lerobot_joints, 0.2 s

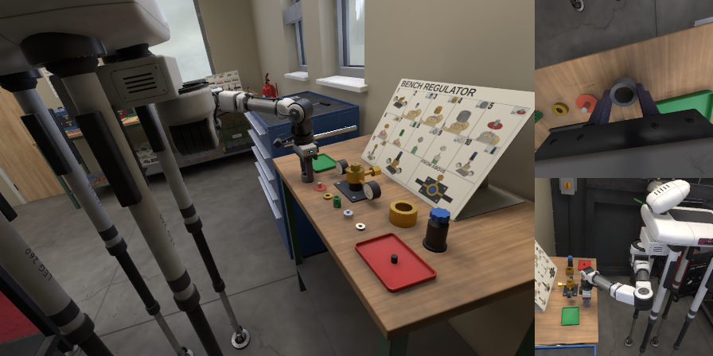R joints -86 93 98 136 -86 -82 -50, 553 107 874, 0 1 -100, 1 100 1, 42. Torso joints 653. Base. Camera 309 -633 1282, 12 88 -46, 96 -22 -17
{"j1.pos": -86.2, "j2.pos": 93.5, "j3.pos": 98.1, "j4.pos": 136.4, "j5.pos": -86.3, "j6.pos": -82.2, "j7.pos": -49.6, "grip.pos": 39, "t1.pos": 652.8, "forward.pos": 0.0, "left.pos": 0.0, "turn_left.pos": 0.0}

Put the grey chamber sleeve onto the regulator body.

{"j1.pos": -86.5, "j2.pos": 94.2, "j3.pos": 95.8, "j4.pos": 136.7, "j5.pos": -88.5, "j6.pos": -83.2, "j7.pos": -49.4, "grip.pos": 30, "t1.pos": 652.9, "forward.pos": 0.1, "left.pos": -0.1, "turn_left.pos": 0.0}
